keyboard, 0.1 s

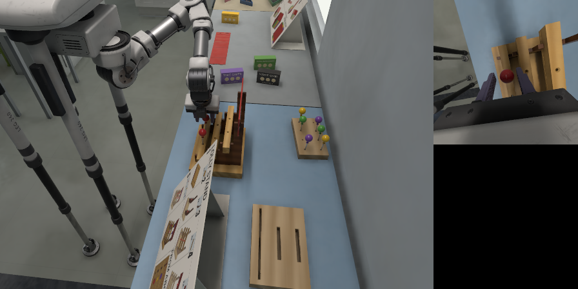R -49 720 837, 4 95 31, 99 -1 -11, 44. Base. Camera 856, -1 71 70, 100 1 0

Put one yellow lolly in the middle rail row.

> r11
